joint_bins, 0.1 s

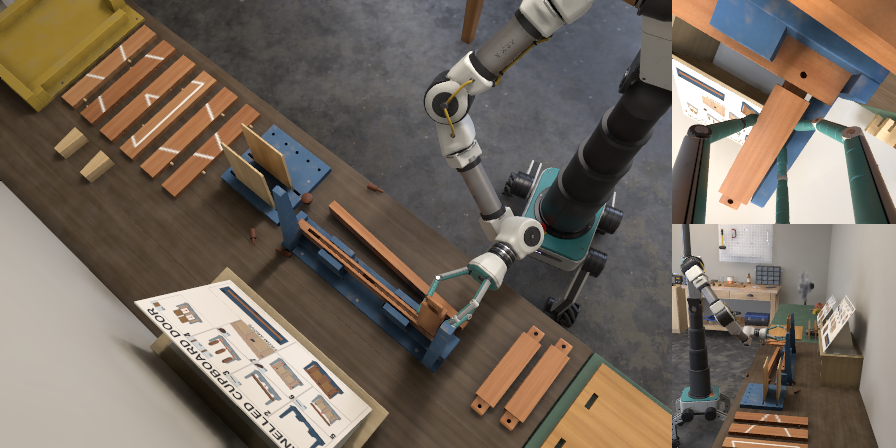R joints 37 34 -95 79 -51 -83 39, 656 -221 959, 95 -30 1, 30 95 1, 50, tips 0 -47 203, 22 9 199, -22 9 199. Torso joints 523. Base. Camera 949 -213 2255, -29 -23 -93, -45 89 -8

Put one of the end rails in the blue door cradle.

127 127 128 126 128 128 129 50 128 128 128 128 128 128 128 128 128 128 128 128 128
